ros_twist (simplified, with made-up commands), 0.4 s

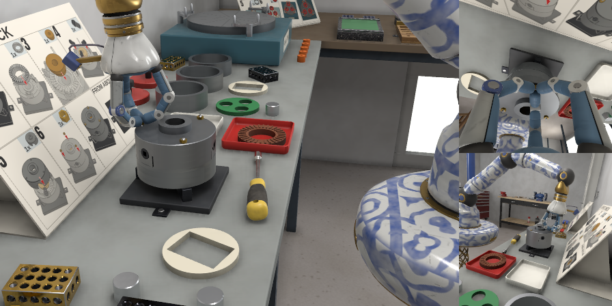R 589 8 113, -11 0 -99, -22 -98 2, 5, tips 0 -10 132, 9 6 132, -9 5 133. Base. Camera 264 733 426, 21 -88 -42, -97 -24 0

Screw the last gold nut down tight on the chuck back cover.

twist: {linear: {x: 0.000, y: 0.000, z: 0.000}, angular: {x: -0.18, y: 0.00, z: -1.57}}
gripper: {position: 0.000}
thumb: {thumb_x: 0.000, thumb_y: 0.005, thumb_z: -0.003}
index: {index_x: -0.006, index_y: -0.004, index_z: -0.005}
middle: {middle_x: 0.005, middle_y: -0.004, middle_z: -0.005}
cmd_vel: {linear: {x: 0.000, y: 0.000}, angular: {z: 0.000}}
